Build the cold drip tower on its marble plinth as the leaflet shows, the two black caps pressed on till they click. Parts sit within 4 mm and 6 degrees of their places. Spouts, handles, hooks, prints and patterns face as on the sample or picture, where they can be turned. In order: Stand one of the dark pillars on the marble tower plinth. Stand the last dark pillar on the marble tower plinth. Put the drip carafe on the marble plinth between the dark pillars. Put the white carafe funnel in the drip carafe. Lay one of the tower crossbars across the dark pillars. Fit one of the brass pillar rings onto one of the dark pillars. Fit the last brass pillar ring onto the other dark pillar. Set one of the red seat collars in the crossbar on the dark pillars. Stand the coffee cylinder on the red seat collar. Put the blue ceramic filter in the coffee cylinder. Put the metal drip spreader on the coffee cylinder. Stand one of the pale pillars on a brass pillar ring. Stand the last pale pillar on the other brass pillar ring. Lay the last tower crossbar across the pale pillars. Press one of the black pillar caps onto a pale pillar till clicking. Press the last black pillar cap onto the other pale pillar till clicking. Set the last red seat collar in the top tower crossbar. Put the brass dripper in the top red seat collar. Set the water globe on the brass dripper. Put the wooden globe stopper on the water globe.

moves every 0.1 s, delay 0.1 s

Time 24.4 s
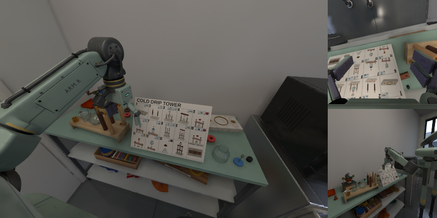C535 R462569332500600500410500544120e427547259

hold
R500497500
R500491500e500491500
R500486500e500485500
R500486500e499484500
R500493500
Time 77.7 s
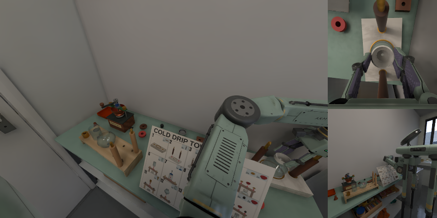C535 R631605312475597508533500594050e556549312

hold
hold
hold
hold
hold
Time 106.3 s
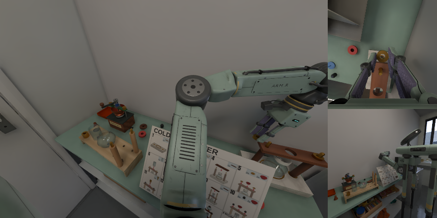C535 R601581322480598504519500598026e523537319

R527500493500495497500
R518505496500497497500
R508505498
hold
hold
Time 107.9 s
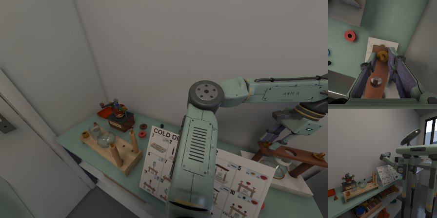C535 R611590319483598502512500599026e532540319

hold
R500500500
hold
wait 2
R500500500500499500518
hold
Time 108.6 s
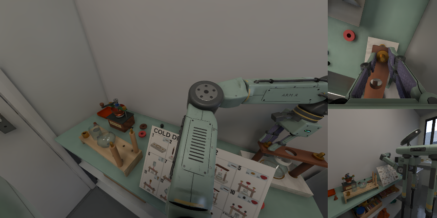C535 R612591319483599502512500599026e532540319

hold
hold
hold
hold
R500496500
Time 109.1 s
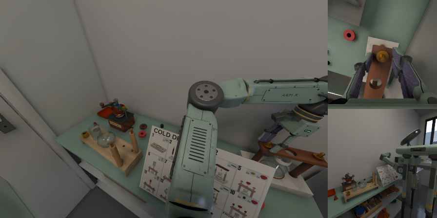C535 R612591319483599502511500599044e532541319

R500488500
R500481499
R499478498500500501500
R494479490500499502500
R487479477500498504500e497483492
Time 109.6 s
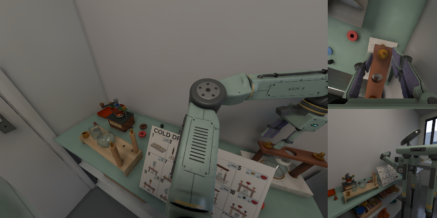C535 R611583318482598502511500599044e533538318

R481488467501498506540e494483492
R480503461501498505540e493492497
R481520460500498505540e496512508
R483533462499498505540
R486542465499498505540
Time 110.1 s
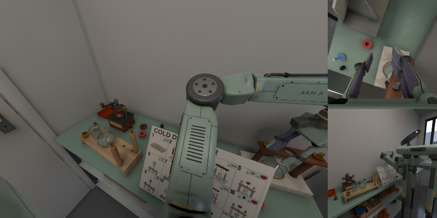C535 R602584300474597503507499600044e530535317

R488546467500498504540
R489546471500498504535e507514505
R490545476e507515505
R493538483499499502500e505514505
R495529490
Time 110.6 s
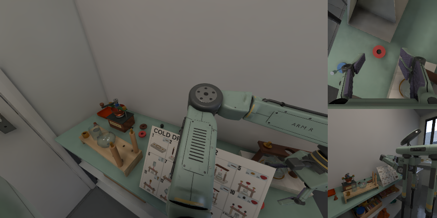C535 R596605286468595502504499600077e533543320

R498516496
R499507499
hold
R500500500
hold
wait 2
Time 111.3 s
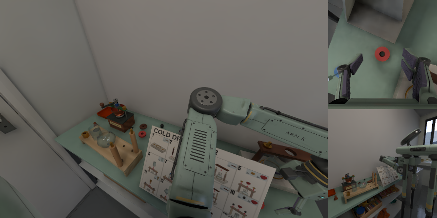C535 R595613283467594501504500600087e534547321

Re499487495
Re499476490
Re499472487
Re499474486
hold
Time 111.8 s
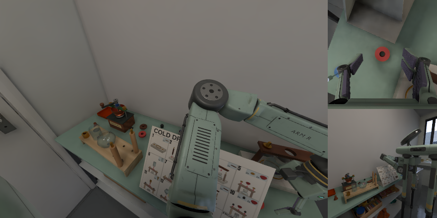C535 R595614283467594502504500600087e534539318

hold
hold
R500507500e501508505
R500514500500501500478e502521511
R500523500e504534516
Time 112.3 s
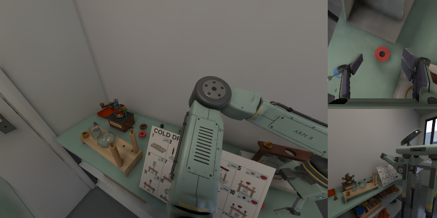C535 R595615283467594501504500600087e534536317

R500527500e504534514
R500526500
R500522500
R500516500
R500512500
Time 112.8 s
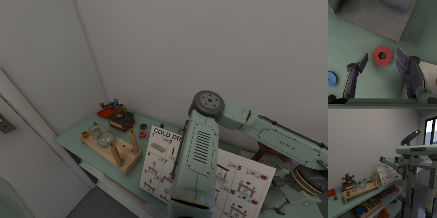C535 R595627283467594502505500600065e536550322

R500507500
hold
hold
R500500500500500500471
hold
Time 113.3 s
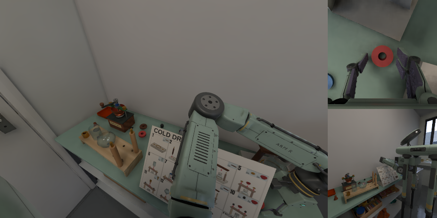C535 R595630283467594502505500600065e537552322

hold
hold
hold
hold
R500499500
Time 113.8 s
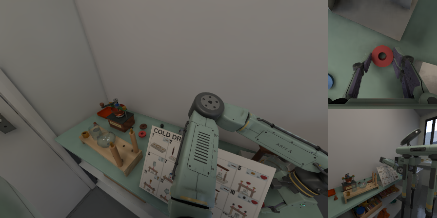C535 R595630283467594502505500600048e537552322

R500493500
R500485500
R500476500e494486497
R501470501e495483495
R505462505500502502500e500482493
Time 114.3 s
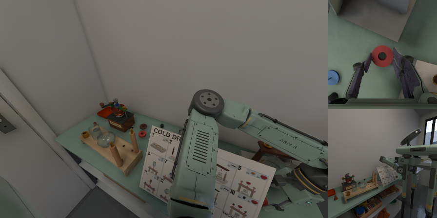C535 R595622283467595502505500600048e536548322

R510456510500504504500e506483491
R516455514500506505500e514485488
R519457517501507506500e518488487
R522458519501508504500e519489487
R524460521501509501500e517490488
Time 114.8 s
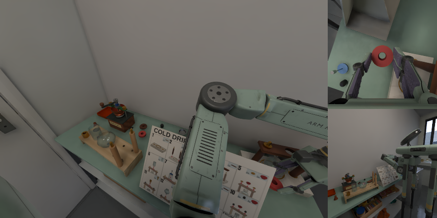C535 R602600290461592505514501599048e539540317

R529464524500509496500e513492490
R532470526499508492500e510496493
R536475528499507493500e516500492
R537482527499506496500e523504489
R536494525500505499500e529507486
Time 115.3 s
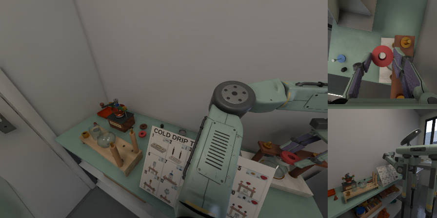C535 R618584303469595508527501596048e547538312

R533504524501504500500e530509485
R525508519e524507488
R517506512502501500500e516504490
R509503506e508501494
hold
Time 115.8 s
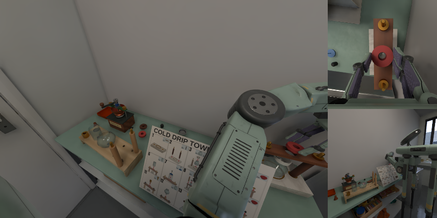C535 R631584312469595510532501595048e560541305

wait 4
R500500499
hold
hold
hold
R500503500
R500506499
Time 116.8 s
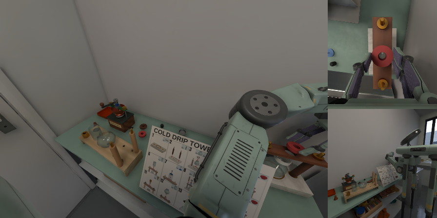C535 R632584312469595510532500595048e561541304

R500508500
R500509500
R500510500
R500510500
R500507501
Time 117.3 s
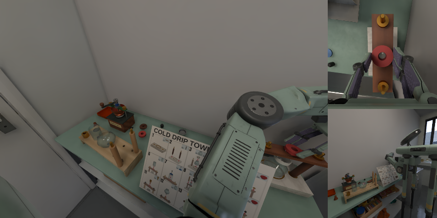C535 R632588312469595510532500595048e561543306

hold
hold
R500501500500500500518
hold
hold
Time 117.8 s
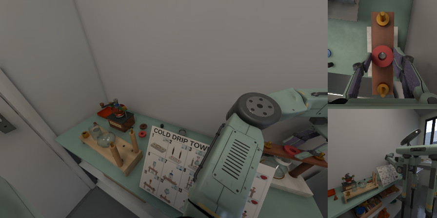C535 R632590312469595510532500595050e561544306

hold
hold
hold
R500498500
R500492500
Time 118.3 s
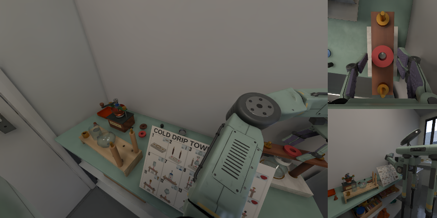C535 R632590312469595510532500595066e561544306

R500485500
R498485500
R494490501500499500500
R485495504500496499500e484491507
R474497506499494498500e472489514
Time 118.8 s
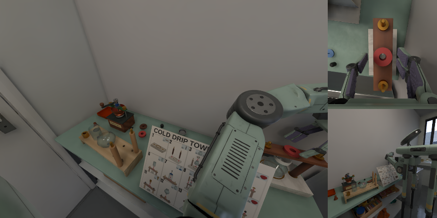C535 R630585312469595510531500595066e560542306

R462497509499491498500e458489520
R453498511499488497500e449490522
R447499512499487497500e442489520
R445500512499487497500e440491516
R446500511499486498500
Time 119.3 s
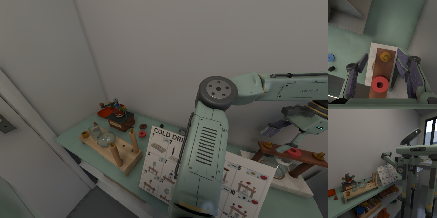C535 R608584317473596504513499599066e537536315

R445501512499486498500e441506514
R446500511499486497500e442510511
R445501512499486497500e440506504
R446501511500486498500e442501497
R445501511500486498524e442501493
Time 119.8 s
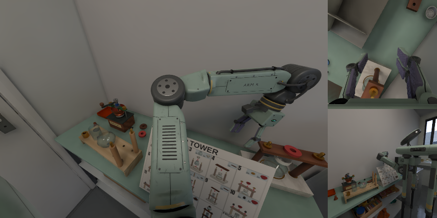C535 R579584323479598497487500599066e506536320

R445502511500486498500e442503489
R445502512500486498500e444505485
R446502512500486498500e446505481
R445502512501485498500e447506478
R446503511501485498500e451508476
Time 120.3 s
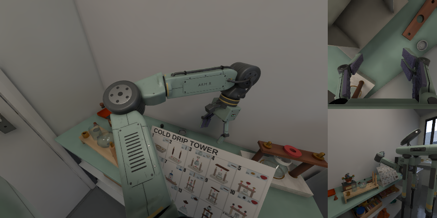C535 R550585329485599494463500593089e475538314

R446503512501485498500e454509474
R446503512501486498500e458509472
R446503512501485498500e461510471
R446503513501485499500e464510470
R447503514502485499500e469509470
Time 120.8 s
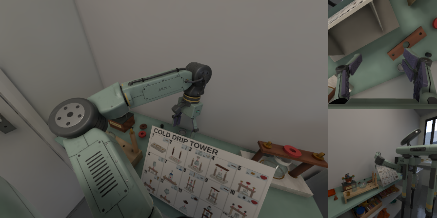C535 R522587335492599493439501579090e451543299

R447503514502485499500e472509470
R446503514502484499500e475509471
R447503514502484499500e479508473
R447504514502484499500e482508474
R446504514502484499500e485507476
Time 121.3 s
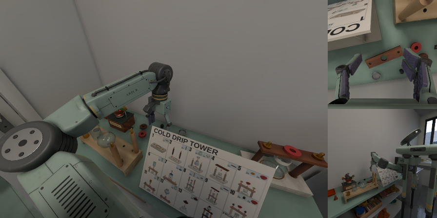C535 R493589343496600494419500558090e436549284

R446503513502484500500e487507479
R446503513502484500500e489506481
R446503512502484500500e491505483
R446503511502485500500e493504486
R444503510502484500500e494503487
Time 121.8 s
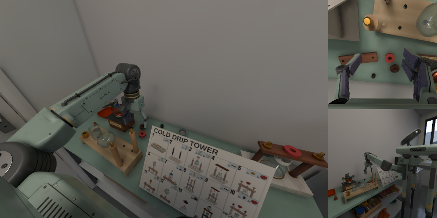C535 R465590349500600497406501533090e430552273

R444504509501485500500e495504489
R445504507501485501500e496504492
R446503506501486501500e497503494
R444503505501486501500e498502496
R445504504501486501500e499502498
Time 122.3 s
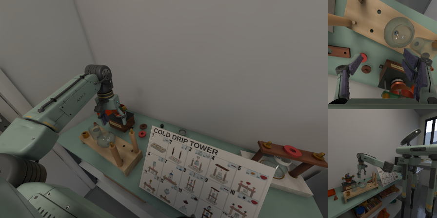C535 R436592353501600498400501506090e427555268

R447504504501487501500e500503501
R450504503501488501500e501501504
R456504502501489501500
R466503502501491501500
R478502502501495501500
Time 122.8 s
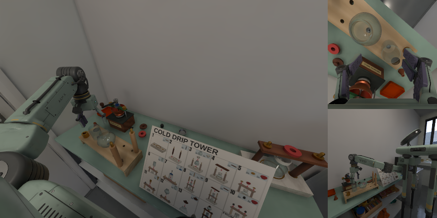C535 R410594354501600499401501484090e427556269

R491501502501498501500
hold
hold
hold
hold
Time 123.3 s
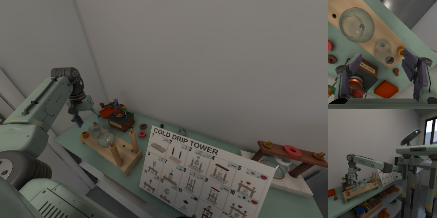C535 R406594355500600500402500480090e427556270

hold
R500500501
R500499501
hold
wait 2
R499509500
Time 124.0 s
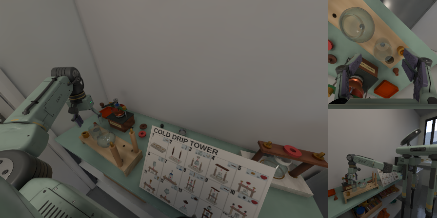C535 R406594355500600500402500481090e427556270

R499517500500500500478
R499524500
R500524500
R500522500e497507496
R500516500e498504498
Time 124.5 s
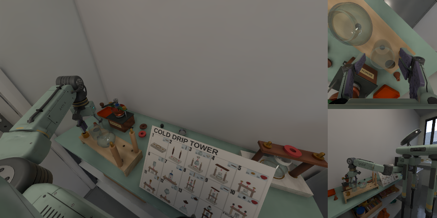C535 R406604355500600500402500481071e426561269

hold
R500503500
hold
R500500500500500500472
hold
hold
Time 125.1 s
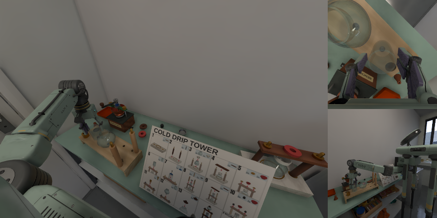C535 R405607355500600500402500481067e425562268

hold
hold
hold
hold
hold
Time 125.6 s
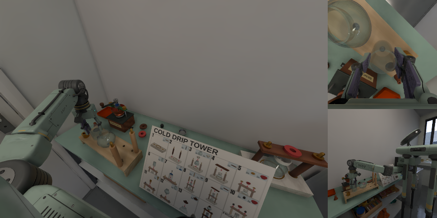C535 R406607355500600500402500481053e425562268

R500496500
R500488500
R500479500
R500474500
R502469501
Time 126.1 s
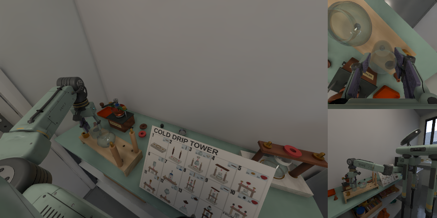C535 R405603355500600500402500481052e426560269

R504465501
R513464502501500500500e507480502
R527464502503500501500e505478495
R541468502504501501500
R548476500504501501500
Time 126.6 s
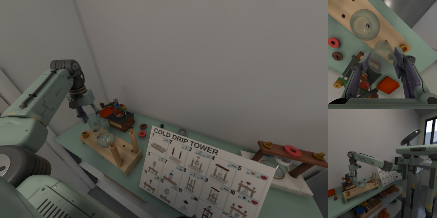C535 R411585356499600502402500481052e429552270

R552483499503501500500e500492491
R553488498503501500500e501492493
R554491497503501499500e501493495
R554494496502501499500e502494498
R555496495502501500500e503493501
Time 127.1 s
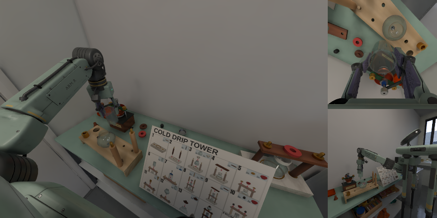C535 R438577355498600509402499482052e429547265

R557498494e504493503
R556499492e504494505
R555500490e504496507
R555501489e505499512
R556502488e505504518
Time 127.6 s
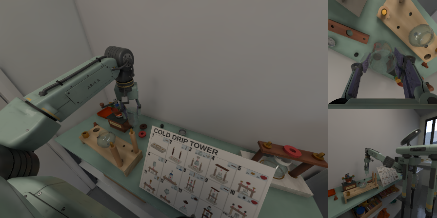C535 R467576351497599511401499483052e431543267

R555502488
R554501487499501499500
R553501486
R554501484498500499500e513502528
R553500484
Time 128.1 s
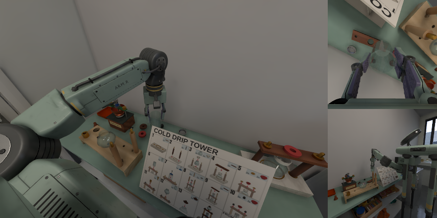C535 R495577345498599510401499484052e436542277

R552498483498500499500e519498529
R552496482e521499531
R553495481499500499500e525496530
R551495481498499499500e528488524
R550493480e531482520
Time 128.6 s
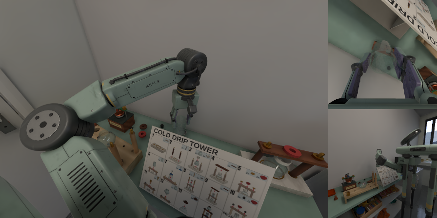C535 R523576335498600508401500483052e446541293

R551491480498500499500e533482520
R552490480498500499500e537493528
R550489482e540497529
R551489482499499499500e544501530
R551489482499499499500e546496524
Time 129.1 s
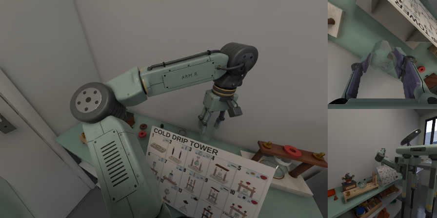C535 R550572325499600504402500482052e465535306

R552489482e550498522
R552489484499500500500e553499520
R553490486498500499500e553496514
R553492488e551493507
R554492489e555501508
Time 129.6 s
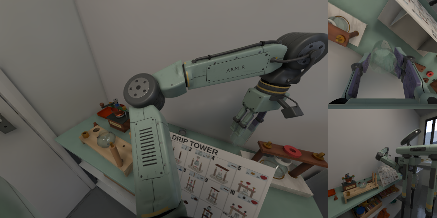C535 R577567316499600502402499481052e492534317

R553494491500499499500e556504506
R554495493499499499500e554500500
R555497494e554497494
R556498496500500499500e553498490
R554500499e551501488
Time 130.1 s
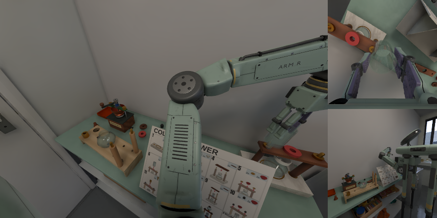C535 R605564312499600500402499480052e521533318

R550502502e547504488
R539504504e537505489
R529505505e526505491
R516504504
R506501503
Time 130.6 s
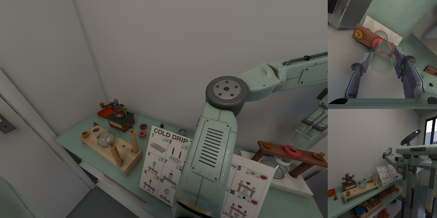C535 R629565312499600500402499480052e544535312

hold
hold
hold
hold
R500502500
R500505500
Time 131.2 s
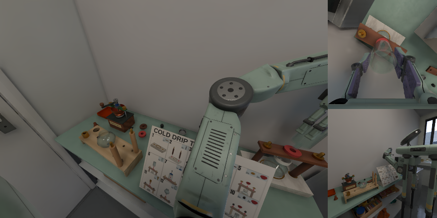C535 R630565312500600500402500480052e545535311

R500508500
R500510500
R500515500
R500519500
R500518501
